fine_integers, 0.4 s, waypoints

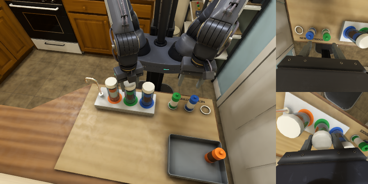R 434 -113 159, 0 1 -100, -55 84 0, 56. L 420 137 216, 0 0 -100, 2 -100 0, 64. Base. Camera 814 -12 660, -58 -9 -81, -17 98 1
43445,-11283,15923,-8981,30077,82,5615,42042,13708,21595,31398,311,3,6385,0,0,0

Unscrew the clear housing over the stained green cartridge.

43462,-11223,16066,-20993,23327,-24,4638,42036,13698,21594,31412,312,0,6385,0,-3,0
